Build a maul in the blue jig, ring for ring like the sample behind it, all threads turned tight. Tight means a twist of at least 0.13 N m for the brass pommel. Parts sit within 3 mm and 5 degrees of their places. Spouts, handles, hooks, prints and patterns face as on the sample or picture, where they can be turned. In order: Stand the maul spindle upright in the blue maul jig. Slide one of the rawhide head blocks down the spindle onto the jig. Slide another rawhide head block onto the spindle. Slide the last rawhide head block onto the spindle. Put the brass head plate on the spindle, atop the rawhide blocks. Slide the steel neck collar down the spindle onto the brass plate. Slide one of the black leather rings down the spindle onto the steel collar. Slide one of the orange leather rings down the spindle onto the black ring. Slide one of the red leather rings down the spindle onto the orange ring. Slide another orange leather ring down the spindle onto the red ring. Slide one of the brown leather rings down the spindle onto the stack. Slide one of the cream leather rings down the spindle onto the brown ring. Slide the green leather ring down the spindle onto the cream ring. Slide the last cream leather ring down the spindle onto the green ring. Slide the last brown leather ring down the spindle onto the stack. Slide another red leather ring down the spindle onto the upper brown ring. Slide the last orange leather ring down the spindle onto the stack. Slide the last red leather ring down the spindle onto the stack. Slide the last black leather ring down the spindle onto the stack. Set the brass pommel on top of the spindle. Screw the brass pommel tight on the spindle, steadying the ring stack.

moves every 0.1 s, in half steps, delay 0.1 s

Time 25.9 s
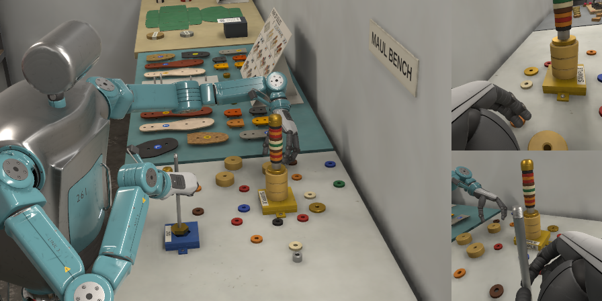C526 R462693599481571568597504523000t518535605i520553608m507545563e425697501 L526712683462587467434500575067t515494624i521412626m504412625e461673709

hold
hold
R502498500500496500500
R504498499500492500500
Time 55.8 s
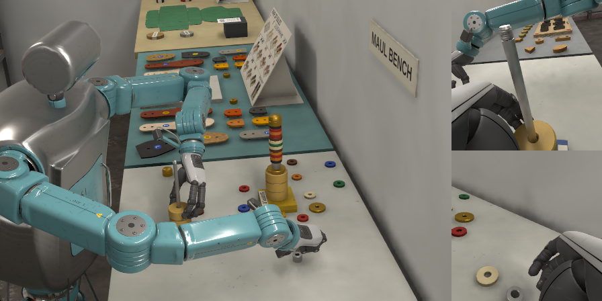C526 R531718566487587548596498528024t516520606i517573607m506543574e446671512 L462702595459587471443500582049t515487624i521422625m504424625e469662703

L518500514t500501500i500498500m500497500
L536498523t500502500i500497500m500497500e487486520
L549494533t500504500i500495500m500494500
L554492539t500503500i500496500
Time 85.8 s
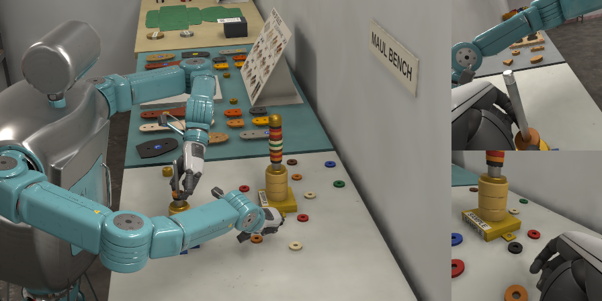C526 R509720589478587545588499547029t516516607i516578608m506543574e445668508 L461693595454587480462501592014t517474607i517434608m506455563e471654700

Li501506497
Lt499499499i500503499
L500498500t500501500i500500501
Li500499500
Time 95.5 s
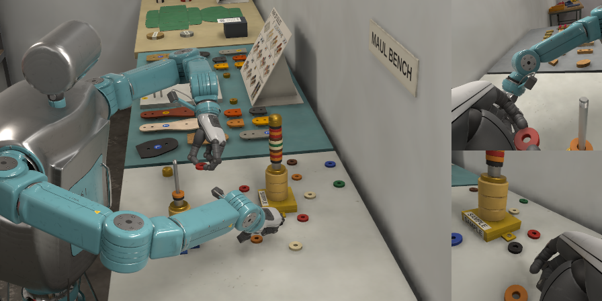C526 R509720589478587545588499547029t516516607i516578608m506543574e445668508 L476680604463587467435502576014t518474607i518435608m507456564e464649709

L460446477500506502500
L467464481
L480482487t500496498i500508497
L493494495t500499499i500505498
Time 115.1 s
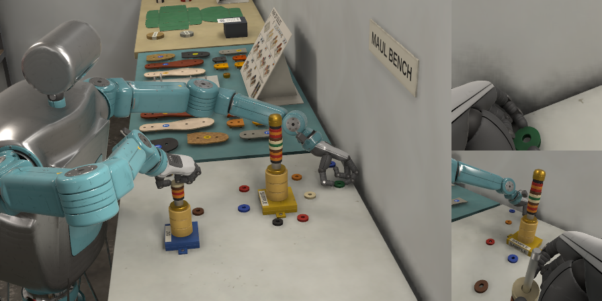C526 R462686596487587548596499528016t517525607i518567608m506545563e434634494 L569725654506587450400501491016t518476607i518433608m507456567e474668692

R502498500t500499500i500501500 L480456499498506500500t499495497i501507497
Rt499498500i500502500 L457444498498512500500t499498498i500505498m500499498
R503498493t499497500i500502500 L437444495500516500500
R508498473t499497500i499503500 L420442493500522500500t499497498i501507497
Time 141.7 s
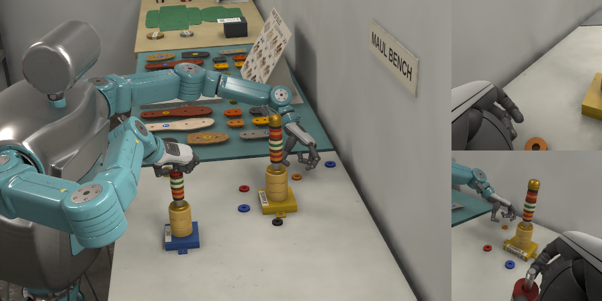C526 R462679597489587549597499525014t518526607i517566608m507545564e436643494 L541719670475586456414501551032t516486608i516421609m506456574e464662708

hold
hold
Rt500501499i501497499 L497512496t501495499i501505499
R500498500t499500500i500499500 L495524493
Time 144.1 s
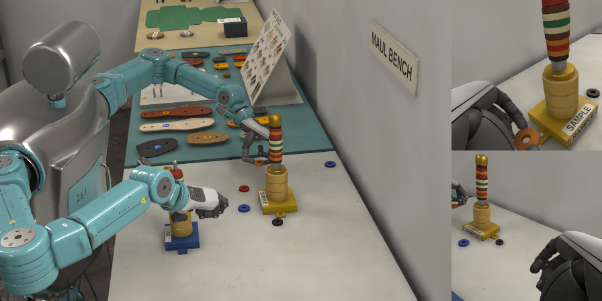C526 R476687558488586549597499525032t516514608i516579608m506543574e410652474 L511706656488587452404502529014t518474607i518434608m507456566e438654729

L433448431500514502500m500499498
L437448428498520502500m500499498
L443450425498524502500
L446448423500526500500
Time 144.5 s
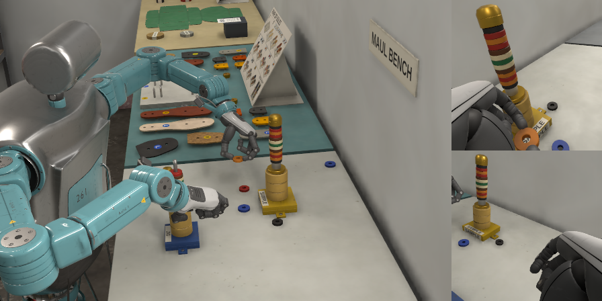C526 R476687558488586549597499525032t516514608i516579608m506543574e410652474 L497695642482587453408502539014t517474607i517434608m507455563e436652730

L448446421500530500500
L448448419500532500500
L450448418498530502500e557474463
L450448420498530502500e557466459
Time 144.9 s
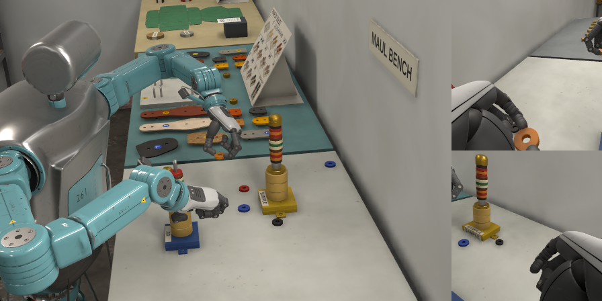C526 R476687558488587549597499525032t516514608i516579608m506543574e410652474 L486684625473587459418502558015t517474607i517434608m507455562e445649725

L450446420500530500500
L448450423500528500500
L452456430498524500500
L457462441498520500500
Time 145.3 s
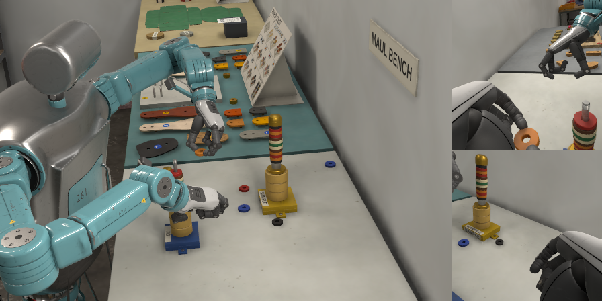C526 R476687558488586549597499525032t516514608i516579608m506543574e410652474 L474673608464587466432501573015t517474607i517434608m507455562e458642715

L465470453498514500500t499496498i501507497
L469480464500508500500t499497498
L481490481t500500498i501504498
Lm500500501
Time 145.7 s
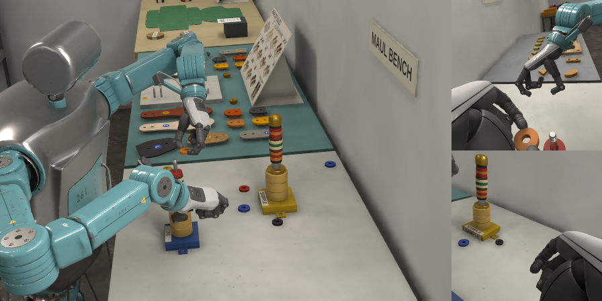C526 R476687558488586549597499525032t516514608i516579608m506543574e410652474 L467667599462587469439501579015t517474607i517434608m507455562e465637706

L500500500498500502500
hold
hold
L486500490
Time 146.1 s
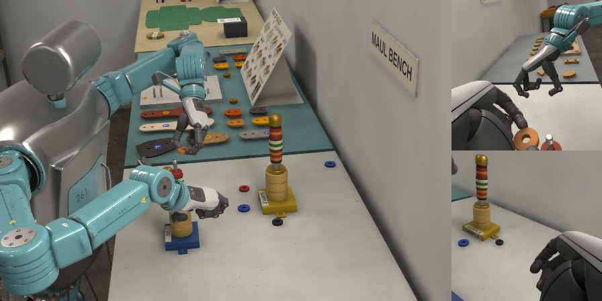C526 R476687558488586549597499525032t516514608i516579608m506543574e410652474 L466667599461586468439501579015t517475606i518435607m507455563e465637706

L473502480
L473502478e508480483
L479502483e506484483
L489506492
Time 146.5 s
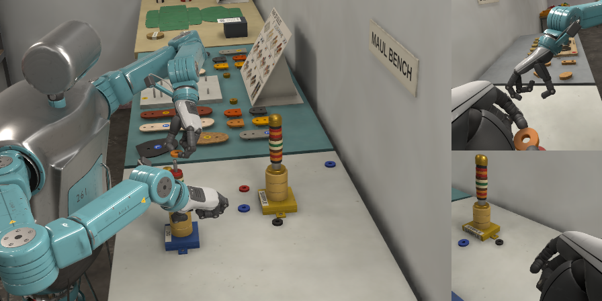C526 R476687558488586549597499525032t516514608i516579608m506543574e410652474 L462667595461586468439501579015t517475606i518435607m507455563e467635703

L495512497
L500518500
L500522500
L500528502
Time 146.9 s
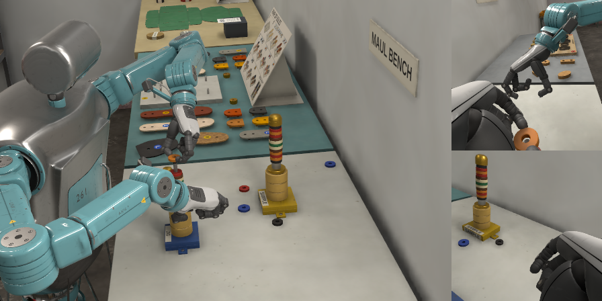C526 R476687558488586549597499525032t516514608i516579608m506543574e410652474 L461670594461586468439501579015t517475606i518435607m507455563e467635702

L500532500
L500528500
L500520500
L500510500
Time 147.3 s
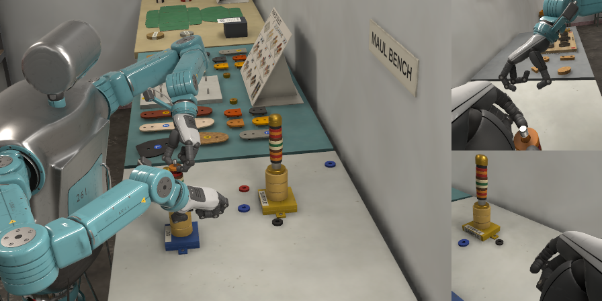C526 R476687558488586549597499525032t516514608i516579608m506543574e410652474 L461676594461586468439501579015t517475606i518435607m507455563e468638702

hold
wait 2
Lt500499500i500502500
L500498500t500499500i500501500
Lt500501500i500499500
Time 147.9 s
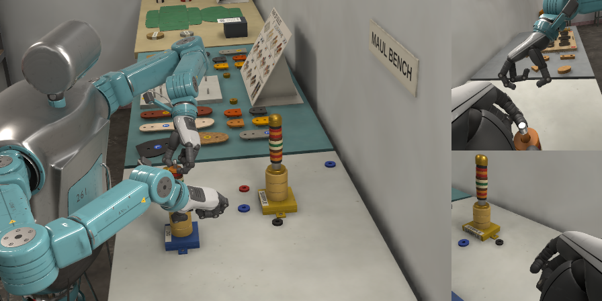C526 R476687558488586549597499525032t516514608i516579608m506543574e410652474 L461677594461586468439501579015t517475606i518435607m507455563e468639702

L505498503t500502500i500498500
L518498514t500503500i500497500
L537500529t500504500
L549508545500498500500t499508502i499490500m500501504
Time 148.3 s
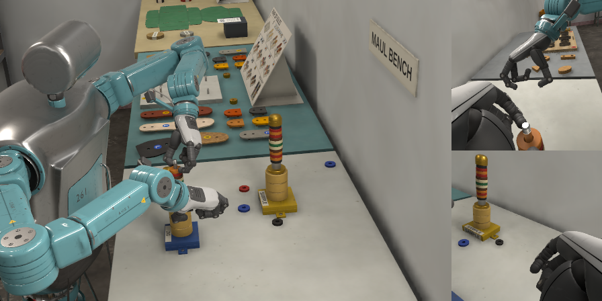C526 R476687558488586549597499525032t516514608i516579608m506543574e410652474 L462677595461586468439501579018t517477606i518432608m507455563e467639704

L553520559500496500500t498508503i498490501m500500506
L553536571500492500500t498505502m500500506e455528553
L552550577502490500500t499502500m500500506e449530556
L550556582502488498500m500501505e447530550
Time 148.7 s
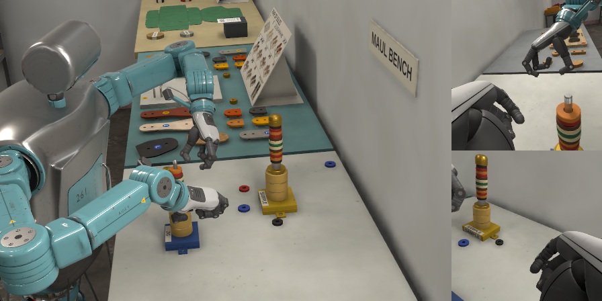C526 R476687558488586549597499525032t516514608i516579608m506543574e410652474 L473681607462586467437501577031t516485608i516422609m507456569e460645713

L550558582500488500500i500499500e446526546
L550556582500488500500
L550556582502490500500
L548556582502490500500
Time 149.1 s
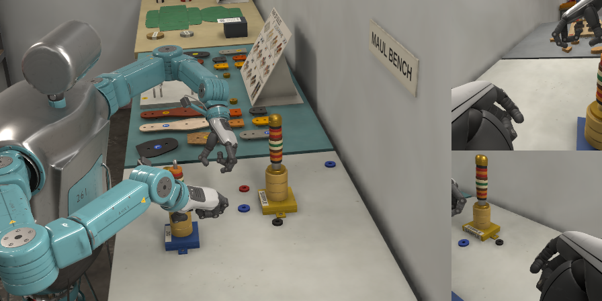C526 R476687558488586549597499525032t516514608i516579608m506543574e410652474 L484693625465586464430502571032t516486608i516421609m507457574e449651723

L550556582500488500500m500500501
L550556582500488498500
L548558580502488498500
L543556573502490500500
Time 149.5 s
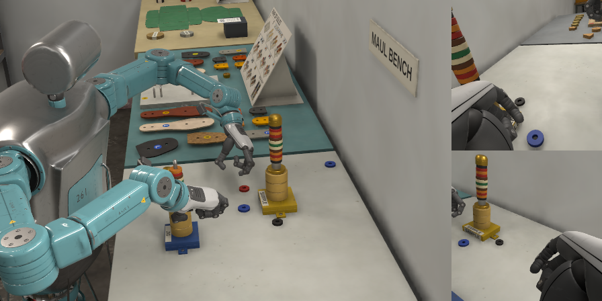C526 R476687558488586549597499525032t516514608i516579608m506543574e410652474 L494703640467586461425502566032t516486608i516421609m507457574e442654727

L535554560502492500500
L524550539500494498500
L513542520500496498500
L505526509502498500500
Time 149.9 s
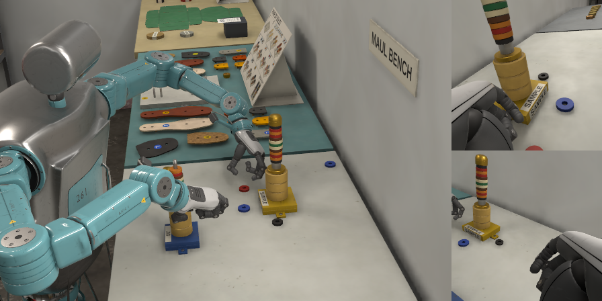C526 R476687558488586549597499525032t516514608i516579608m506543574e410652474 L503717655471586459420502560032t516486608i516421609m507457574e441656728

hold
hold
hold
hold
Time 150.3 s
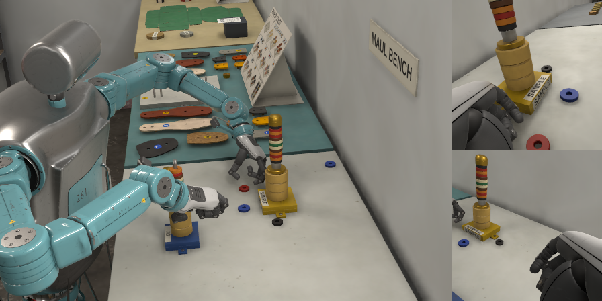C526 R476687558488586549597499525032t516514608i516579608m506543574e410652474 L503720656471587459420502560032t516486608i516421609m507457574e441657727

R514508514 L497510494t500497499i500503499
R531518532 L493522491t501495499i501505499
R550530551 L492528489t501495499
R564538564 L493524491498498500500t501496499i501505499
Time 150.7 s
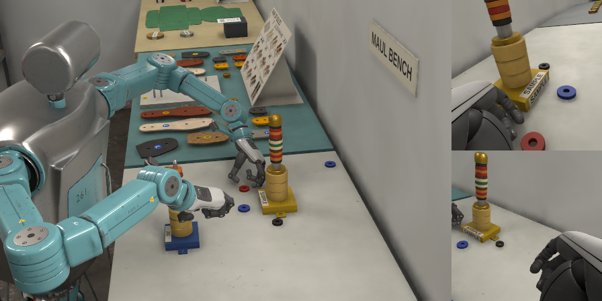C526 R481689563488586549597499525032t516514608i516579608m506543574e414652476 L502723655471587460420501560027t516482607i516424608m507457574e442658727

R569542569500498500500e581516559 L495514495t501496500i501505500
R569544569e576516564 L498504498500500500500t500497500i500505500
R569544569e570520569 L500500500t500497500i500505500
R571544571500500498500e565524573 Li501505500
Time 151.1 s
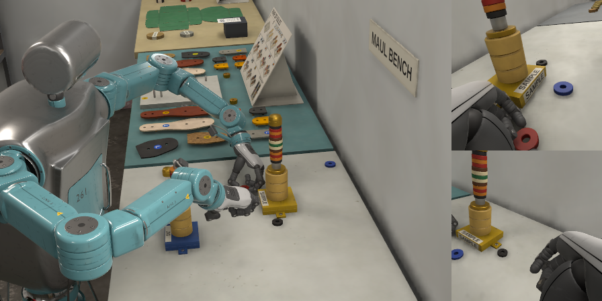C526 R493697575487586549596500526032t516514608i516579608m506543574e431656488 L501725654471587459420502559021t517479607i517430608m507457574e442658727

R571542571e560524578 Lt500498500i501505500
R571542571500500498500e555526585 Lt500497500i500505500
R571544571e547526590 Lt500496500i500505500
R569544569500498498500 L500498500t500499499i500501499m500500499
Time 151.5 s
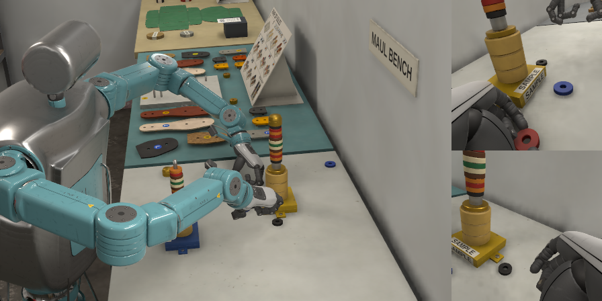C526 R508706591487587548596500527032t516514608i516579608m506543574e444661504 L501725654471587459420502560016t517476607i518435608m507457574e442658727

R559542560 L497482496t500496498i501503497m500500497
R548542552 L491460491500504500500t500494498i501506497
R532540538 L475440479500510500500m500500497
R520534525 L459430466500514500500t500494498i501509497m500500497
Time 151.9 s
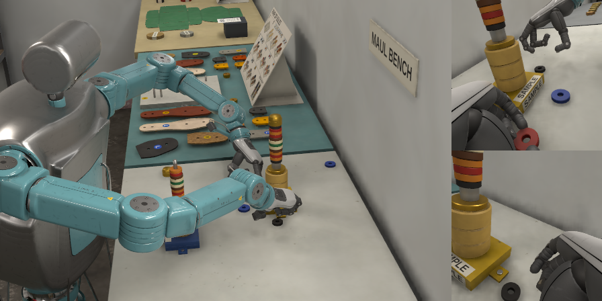C526 R521717605486587548596500528032t516514608i516579608m506543574e451667524 L500720653471587460421502561014t517474607i517435608m507457572e441657727

R510520513 L446428451500516500500t500495498i501508497m500500497
L443426442500516500500t500494497m500500497
L444426437498516502500t500493497i502509496m500500497
L448428433498516502500m500500497
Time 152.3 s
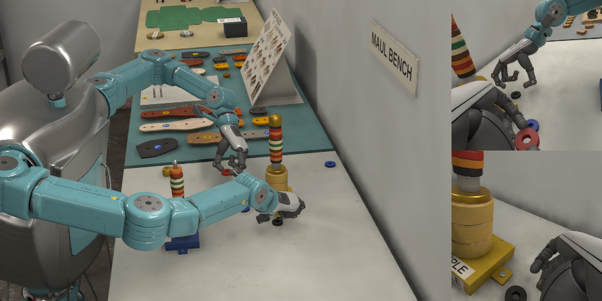C526 R523720607487587548596499528032t516514608i516579608m506543574e452670529 L489704642467587463428502570014t517474607i517435608m507456568e439654729

L453428428500514500500m500500497e534480483
L459428425500512500500m500500497e541474478
L463430423498510500500
L466432420498508500500
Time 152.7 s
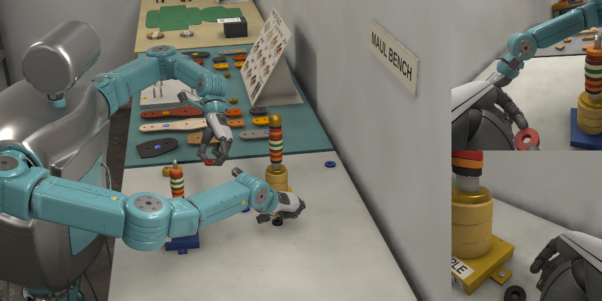C526 R523720607487587548596499528032t516514608i516579608m506543574e452670529 L479688627463587467435501576014t517474607i518435608m507456564e445651726

L472432417m500499499
L474434415500504502500e561456447
R500500500 L472440421
L472450433498502500500
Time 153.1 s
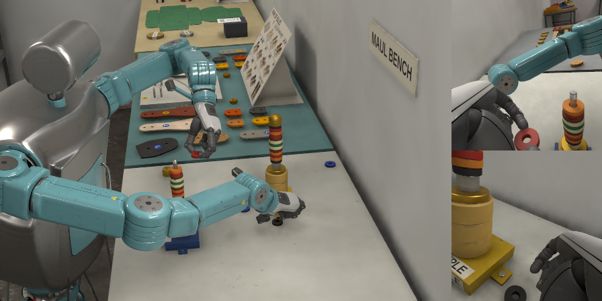C526 R523720607487587548596499528032t516514608i516579608m506543574e452670529 L472674609461587469438501579014t517474607i518435608m507456563e458643716

L473462449
L475476463
L483488478500502500500t500496497i501507497
Lt499498498i500505498
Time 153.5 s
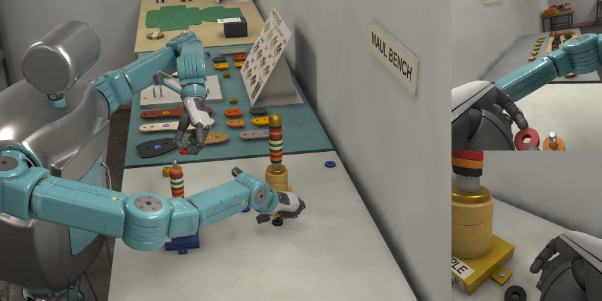C526 R523720607487587548596499528032t516514608i516579608m506543574e452670529 L467667599461587468439502579014t517474607i518435608m507455563e464637707

hold
Lm500500501
R500502500t500503498i500497499 L498500498
R499512504t500505498i501495499 L486500490
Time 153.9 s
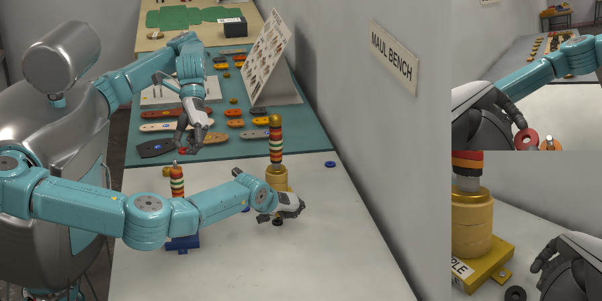C526 R523720607487587548596499528032t516514608i516579608m506543574e452670529 L467667599461587469439502580014t517474607i517434608m507455563e465636706

R495522511 L475500481
R496524513t501505500i501495500 L473502482
R497522510t501504500i501495500 L480502485
R497516507i500495500 L489506492
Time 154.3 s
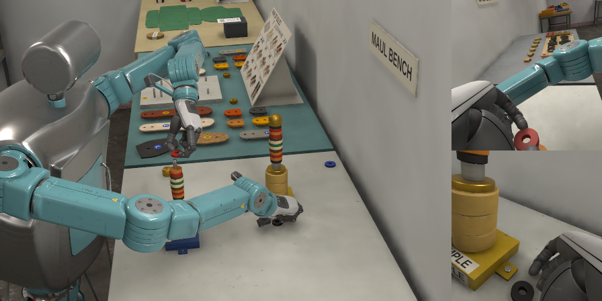C526 R522724609487587548596499528023t517520606i517573607m506543574e452672531 L462667595461587469439501580014t517474607i517434608m507455564e466634703

Rt500502500i500495500 L495512497
Ri500495500 L500518500
Rt500503500i501495500 L502522502
Rt500504500i501495500 L500524502
